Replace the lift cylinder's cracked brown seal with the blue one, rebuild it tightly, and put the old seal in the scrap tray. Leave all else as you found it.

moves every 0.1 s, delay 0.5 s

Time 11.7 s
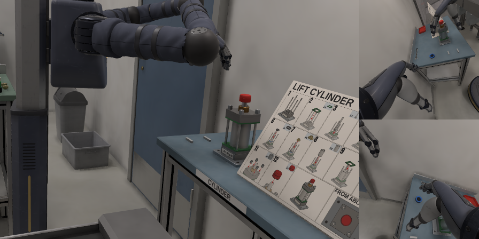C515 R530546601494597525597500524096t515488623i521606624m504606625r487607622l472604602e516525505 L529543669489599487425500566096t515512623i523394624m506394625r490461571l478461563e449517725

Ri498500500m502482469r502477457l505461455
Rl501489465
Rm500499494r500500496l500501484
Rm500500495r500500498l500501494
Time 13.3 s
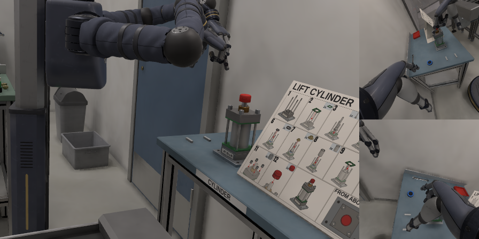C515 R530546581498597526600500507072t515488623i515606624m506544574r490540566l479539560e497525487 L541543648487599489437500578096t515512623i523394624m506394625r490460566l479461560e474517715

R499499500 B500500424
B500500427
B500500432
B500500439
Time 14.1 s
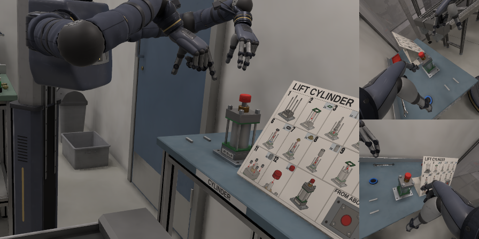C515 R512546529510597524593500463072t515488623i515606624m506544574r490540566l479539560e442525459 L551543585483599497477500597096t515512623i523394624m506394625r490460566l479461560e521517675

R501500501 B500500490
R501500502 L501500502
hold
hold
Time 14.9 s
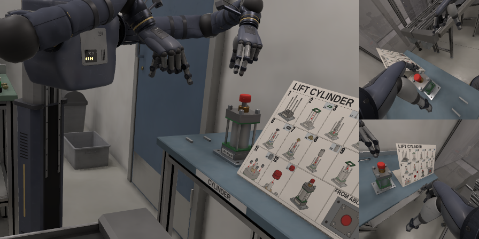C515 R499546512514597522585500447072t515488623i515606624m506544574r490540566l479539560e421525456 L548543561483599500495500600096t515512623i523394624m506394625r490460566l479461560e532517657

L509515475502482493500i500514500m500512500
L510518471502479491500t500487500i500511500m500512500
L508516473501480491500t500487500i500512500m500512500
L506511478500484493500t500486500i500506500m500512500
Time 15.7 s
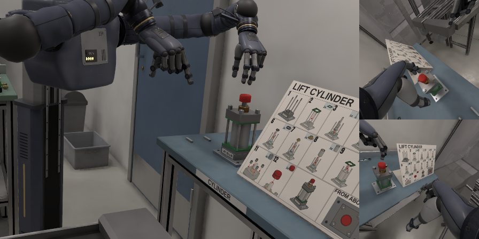C515 R499546513514597522585500447072t515488623i515606624m506544574r490540566l479539560e421525456 L553550550494600500467499594071t515497624i524413625m506409625r490460566l479461560e533514650

Lt500498500i500501500m500501500r500500499
L500500500t500491499i500506499m500505499l500500499
Lt500503500i500499500m500499500r500500501l500500501
Li500498500
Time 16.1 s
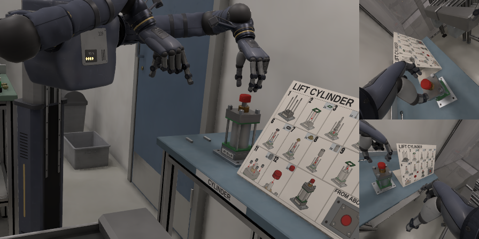C515 R499546513514597522585500447072t515488623i515606624m506544574r490540566l479539560e421525456 L555553545499600500454500589053t515488624i524420625m506420625r490460566l479461560e534514646

hold
hold
L500507499500501500500e500500500
L500513498
L499515498
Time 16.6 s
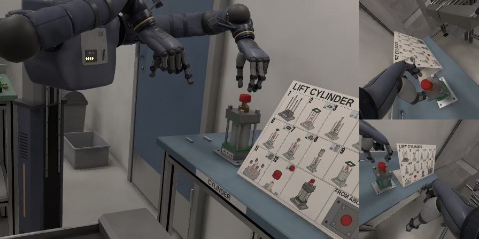C515 R499546513514597522585500447072t515488623i515606624m506544574r490540566l479539560e421525456 L555553545500600500453500588043t515482624i523424625m506423625r490460566l479461559e534514646

L499514499
L500510500
L500506500
hold
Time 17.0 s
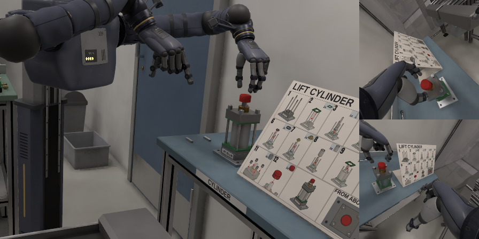C515 R499546513514597522585500447072t515488623i515606624m506544574r490540566l479539560e421525456 L555555544500600500454500589048t515485624i524422625m506422625r490460566l479461560e534514646

hold
L500500500
hold
Lt500496500i500504500m500504500
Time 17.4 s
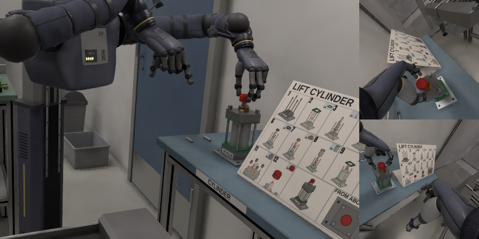C515 R499546513514597522585500447072t515488623i515606624m506544574r490540566l479539560e421525456 L555560544500600500454500589048t515485624i524422625m506422625r490460566l479461560e534516645

Lt500495500i500505500
Lm500504500
Lt500496500i500505500m500504500
Li500505500m500504500
Lt500497500m500504500
Lt500497500i500504500m500504500
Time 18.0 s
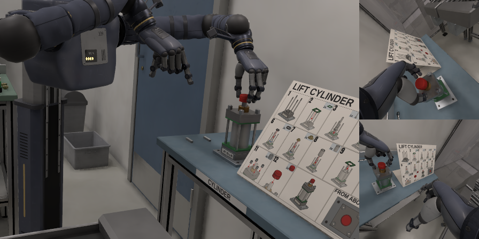C515 R499546513514597522585500447072t515488623i515606624m506544574r490540566l479539560e421525456 L555561544500600500454500589044t515483624i524424625m506424625r490460566l479461560e534516645

Lt500497500i500504500m500504500
Lt500497500i500505500m500504500
Lt500501500i500501500m500499500
Lt501488497i499505498m500504498r500500498l500500498
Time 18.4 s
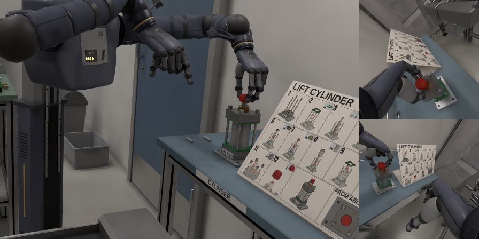C515 R499546513514597522585500447072t515488623i515606624m506544574r490540566l479539560e421525456 L555561544500600500454500589034t515478624i524430625m506429625r490460566l479461560e534516645

Lt502475493i498511497m500510496r500500497
Lt502472491i498513496m500513495l501500497
Lt501480494i499511497m500510496r500500497
Lt501479494i499512497m499511497r500500497l501499498
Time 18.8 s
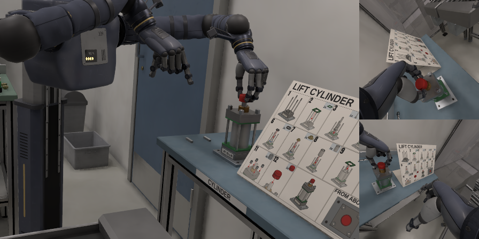C515 R499546513514597522585500447072t515488623i515606624m506544574r490540566l479539560e421525456 L555561544500600500454500589030t515477624i524433626m506432625r490460566l479461560e534516645

Ll500500498
Lr500500497l500500498
hold
Lm500511496r500500497l500499498
L500497501
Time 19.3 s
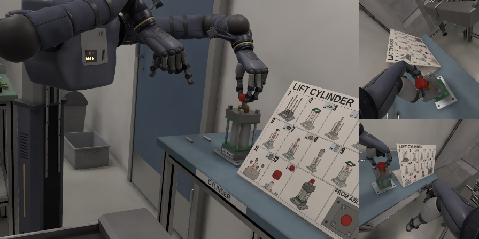C515 R499546513514597522585500447072t515488623i515606624m506544574r490540566l479539560e421525456 L555561544500600500454500589025t516473624i524433625m506433624r490460563l479461557e534516645

L500492501
L500488500t502477492i498512496m500511495r499499498l500499498
L499486500t502474491i498514496m500513495
L499488500t503471489i498515495m500515494
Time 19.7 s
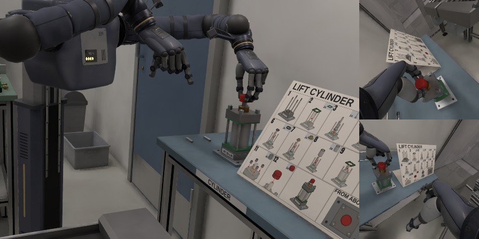C515 R499546513514597522585500447072t515488623i515606624m506544574r490540566l479539560e421525456 L555561544500600500454500589025t515474624i524434625m505433625r491460559l479460554e534516645

L499490500t503469488i498516494r500498499
L500491500m499515493
L500489500
L499487500
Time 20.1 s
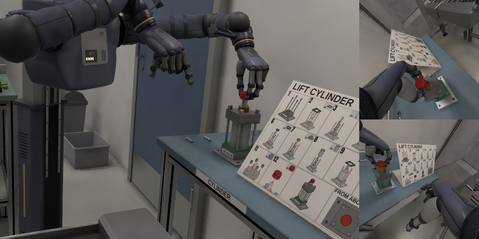C515 R499547512514597522585500447072t515488623i515606624m506544574r490540566l479539560e421525456 L555558544500600500454500589025t515474624i524434625m506433625r490459557l478459552e534516645

L499489501
L500492501
L500495500t503472490i497513496m500513495l500500499
Lt502479493i498510497m501510496
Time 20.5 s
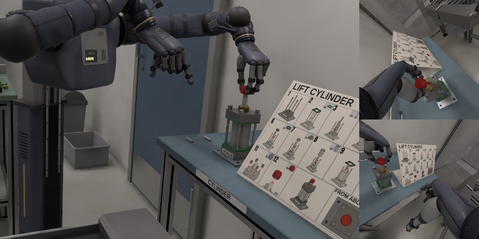C515 R499546513514597522585500447072t515488623i515606624m506544574r490540566l479539560e421525456 L555554544500600500454500589024t515473624i525435625m506434625r490457556l478458551e534514645

L500499500i498510497
hold
hold
hold
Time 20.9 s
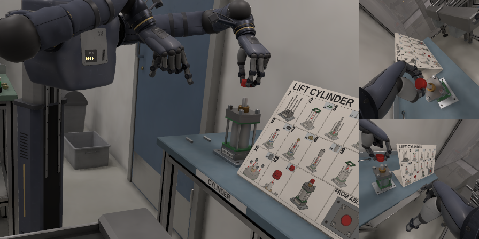C515 R499546513514597522585500447072t515488623i515606624m506544574r490540566l479539560e421525456 L555550544500600500454500589024t515474624i524435625m505434624r490457556l478458551e534512645

hold
L506509508e499501509
L513519518
L520527526
L525533531
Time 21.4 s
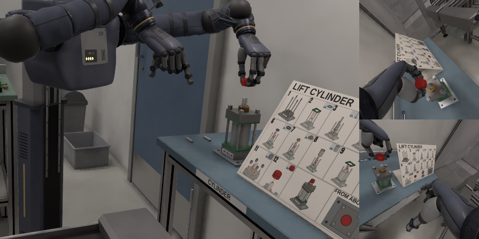C515 R499546513514597522585500447072t515488623i515606624m506544574r490540566l479539560e421525456 L555549544500600500454500589025t515474624i524435625m507433624r490457556l478458551e534512645

L526536533
L526536533
L525536532
L523537530t503478493e494514520
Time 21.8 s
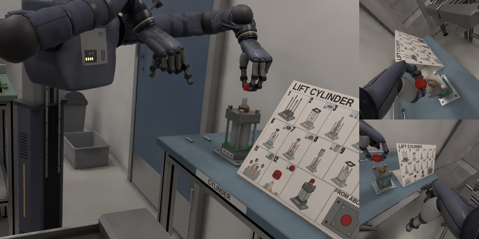C515 R499546512514597522585500447072t515488623i515606624m506544574r490540566l479539560e421525456 L560556551500600500454500589025t515474624i524435625m507433624r490457556l478458550e533515651

L519543524e496513512
L513548516
L506552508t503476493i498511497m499511496
L502551502t503478493m499510496
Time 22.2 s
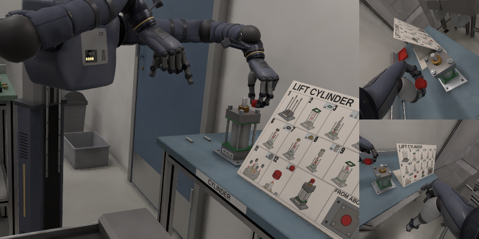C515 R499546513514597522585500447072t515488623i515606624m506544574r490540566l479539560e421525456 L569570564500600500454500589025t515474624i524435625m507433624r490457556l478458551e532522659

L500539500
L500525500t503475492i498513496m500512496
L499513500t503472490i498514495m500513495
L499506500t502478494i498511497m500510497
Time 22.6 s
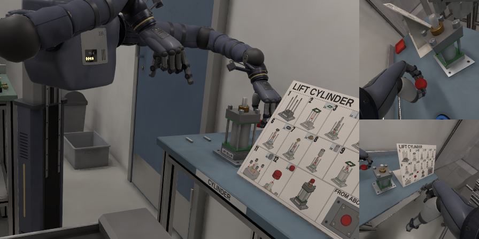C515 R499546513514597522585500447072t515488623i515606624m506544574r490540566l479539560e421525456 L576590573500600500454500589025t516474624i524435625m507433624r490457556l478458550e530529665

L500502500
Lt502478493
hold
hold
